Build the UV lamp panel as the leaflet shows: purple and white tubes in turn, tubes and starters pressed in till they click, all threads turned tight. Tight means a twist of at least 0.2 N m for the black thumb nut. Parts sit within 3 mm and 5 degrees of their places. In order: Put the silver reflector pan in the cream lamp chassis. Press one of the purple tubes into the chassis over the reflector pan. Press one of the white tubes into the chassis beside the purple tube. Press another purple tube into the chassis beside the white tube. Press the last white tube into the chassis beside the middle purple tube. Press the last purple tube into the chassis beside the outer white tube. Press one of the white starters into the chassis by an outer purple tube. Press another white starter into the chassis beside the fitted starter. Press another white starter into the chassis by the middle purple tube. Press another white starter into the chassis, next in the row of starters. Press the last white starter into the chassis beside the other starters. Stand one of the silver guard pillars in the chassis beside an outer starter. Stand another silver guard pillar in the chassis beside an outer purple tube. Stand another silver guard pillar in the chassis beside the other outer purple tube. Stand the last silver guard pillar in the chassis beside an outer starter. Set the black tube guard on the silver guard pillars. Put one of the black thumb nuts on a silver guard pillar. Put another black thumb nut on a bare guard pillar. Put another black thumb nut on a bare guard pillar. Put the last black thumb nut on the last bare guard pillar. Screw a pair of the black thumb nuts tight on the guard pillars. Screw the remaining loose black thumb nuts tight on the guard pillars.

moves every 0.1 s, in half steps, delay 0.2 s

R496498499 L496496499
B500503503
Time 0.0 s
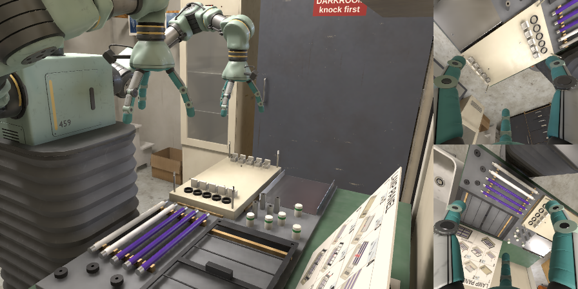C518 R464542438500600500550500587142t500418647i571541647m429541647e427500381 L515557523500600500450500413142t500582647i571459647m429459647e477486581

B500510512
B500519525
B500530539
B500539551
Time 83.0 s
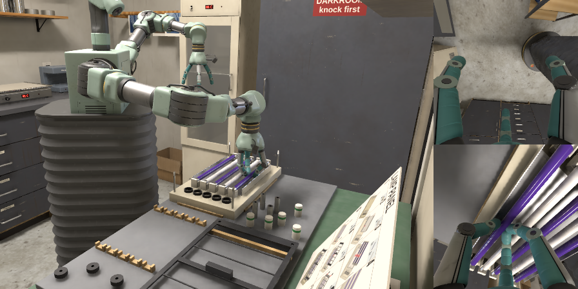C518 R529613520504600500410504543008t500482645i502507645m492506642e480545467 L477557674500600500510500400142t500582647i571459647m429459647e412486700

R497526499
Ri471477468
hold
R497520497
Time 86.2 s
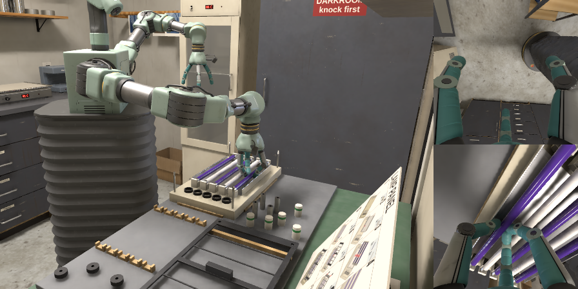C518 R529613520505600500410504543008t500482645i502507644m492506642e480546467 L477557674500600500510500400142t500582647i571459647m429459647e413486699

R497504499
hold
hold
Rt500522488i476482478m520487484
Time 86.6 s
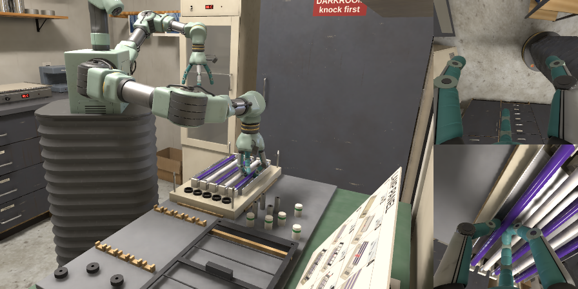C518 R529613520504600500410503543008t500482645i502507645m492506642e480546467 L477557674500600500510500400142t500582647i571459647m429459647e413486699

R497504499t500508497i491493494m508495496
R497502499t500499500i501500500m499500500
R497500499t500498500i502501500m498501500
R498492494t500497499i502501499m497501500
R500480487t500497500m499501500
R503466465500496500500
R505456441500492500500i501500500
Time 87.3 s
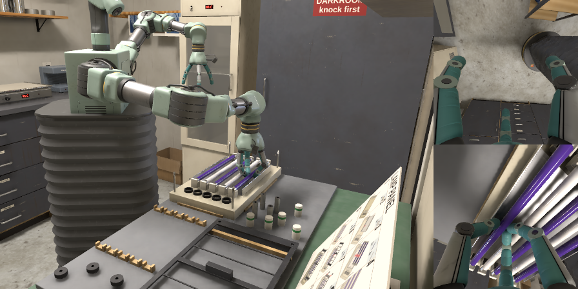C518 R529612519503600500410503543013t500480644i504509645m489508642e480545467 L478557674500600500510500400142t500582647i571459647m429459647e412486700

R508460406501484502500t500500501
R512468382501478502500t500502501i505500501m499500501
R513480362499474503500i512503501m495501502
R515488355499472503500t500501500i512502501m494502503
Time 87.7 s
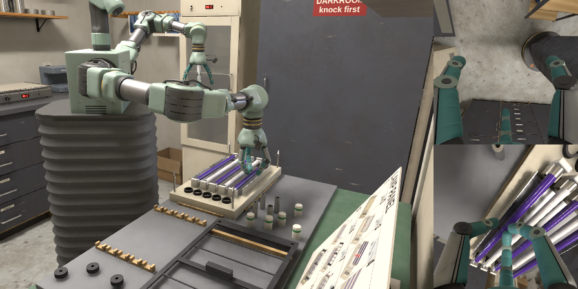C518 R530606508503600500407503537015t500478646i505510645m489509643e475540459 L477557674500600500510500400142t500582647i571459647m429459647e412486700

R516496352499472503500t500499500i510501501m494502503
R515500355501472502500m496502502
R514506364499474503500t500499501
R512512377499476503500m498500501
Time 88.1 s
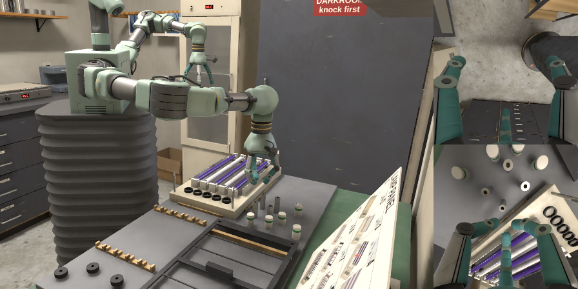C518 R533604483501600500402501521025t500479646i517511646m484510646e468538452 L477557674500600500510500400142t500582647i571459647m429459647e412486700

R509520399498480501500
R507526421500486500500
R504528450
R501526472
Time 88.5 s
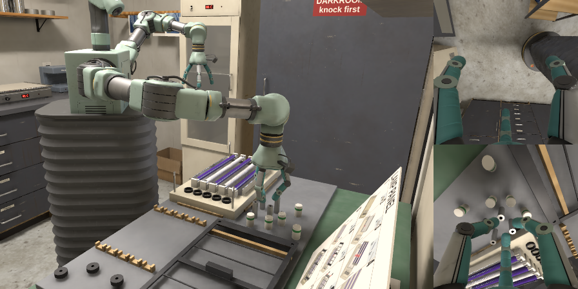C518 R536607462500600501400500507027t500478647i518511646m481511647e466539450 L477557673500600500510500400142t500582647i571459647m429459647e412486700

R499514490497498499500
hold
R498498501
hold
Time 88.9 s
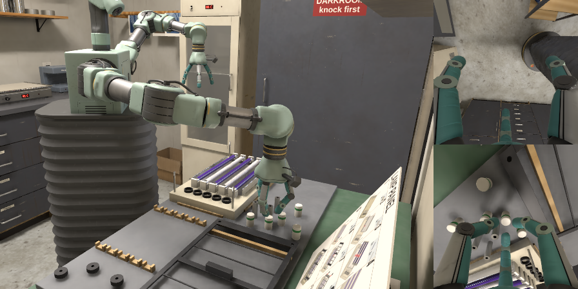C518 R536612456499600500400499505027t500478647i518511646m481511647e467541450 L477557673500600500510500400142t500582647i571459647m429459647e412486700

hold
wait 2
R497496503
hold
R497496503
